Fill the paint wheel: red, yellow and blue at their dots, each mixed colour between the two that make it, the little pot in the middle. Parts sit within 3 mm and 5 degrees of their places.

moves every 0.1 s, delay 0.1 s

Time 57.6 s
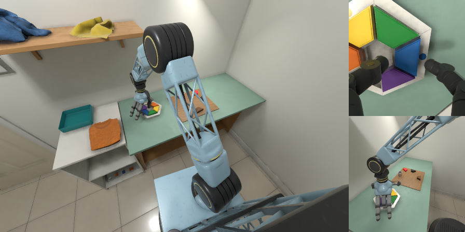C549 R439669417498600498441497419056t500459676i530619662m500538678r470619662e493532342

R543482525499511500500
R553490530499516500500i500502498r500502498e519497505
R558497534500518500500e517500509
R558499533500518500500e517502511
R557500533500518500500e517504514
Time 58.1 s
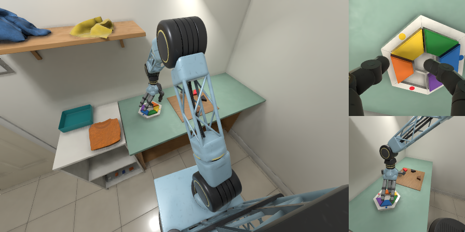C549 R463662431497600498424496435054t500460676i530624657m500537678r470624657e502529343

R558501534500518500500e517506515
R557500534500518500500e517507516
R558500534500518500500e516508516
R558500534500518500500
R557500533500518499500
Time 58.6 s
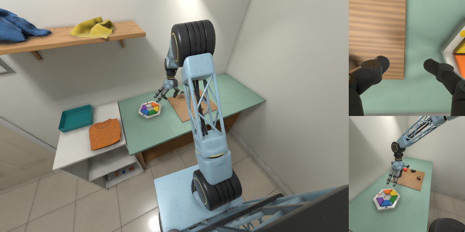C549 R492663448496600498407496462054t500460676i530624657m500537678r470624657e511532351

R557500534501518499500
R557500533501518500500
R558500534501519500500
R558500534500519500500
R557501534500518499500e517522523
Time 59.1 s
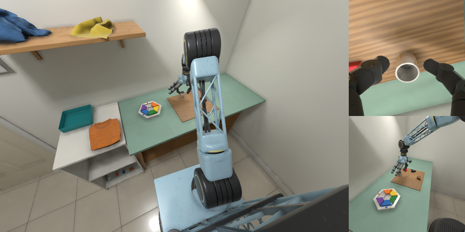C549 R521662466496600500400496495054t500460676i530624657m500537678r470624657e521539361

R557501533500517500500e517524523
R551502529501516500500e517523521
R543504525501514500500
R533508519501510499500
R524511514501506499500
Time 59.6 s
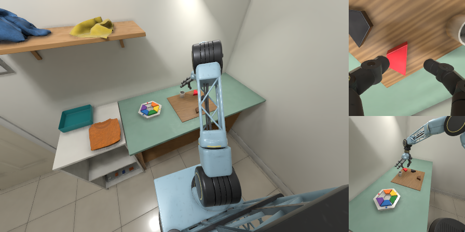C549 R547663481496600501403496523054t500460676i530624657m500537678r470624657e530551373

R513511508500503500500
R506509503
R501505501
hold
hold
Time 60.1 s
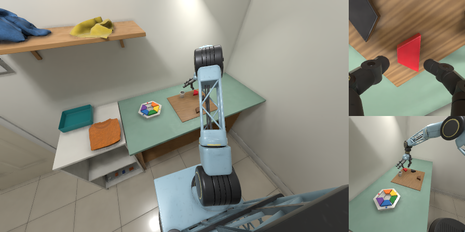C549 R553668484496600501404496527054t500460676i530624657m500537678r470624657e534557377

hold
R498507500501498500500
R496515500501496500500
R496518500
R498515500t500502500m500498500
R500510500t500505500m500495500
